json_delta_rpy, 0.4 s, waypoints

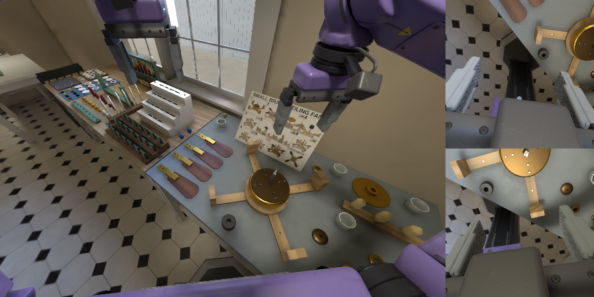R 372 -202 461, 0 0 -100, 0 -100 0, 94. L 476 112 536, 0 0 -100, 0 -100 0, 94. Base. Camera 129 -5 674, 66 -6 -75, -9 -100 0

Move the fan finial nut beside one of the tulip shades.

{"right": {"position": {"x": -0.6, "y": -2.2, "z": -0.2}, "rotation": {"roll": 0.1, "pitch": 0.0, "yaw": 0.0}}, "left": {"position": {"x": 0.4, "y": -2.5, "z": 0.1}, "rotation": {"roll": 0.1, "pitch": 0.0, "yaw": 0.0}}, "base": {"forward": 66.4, "left": -7.5, "turn_left": -13.2}}
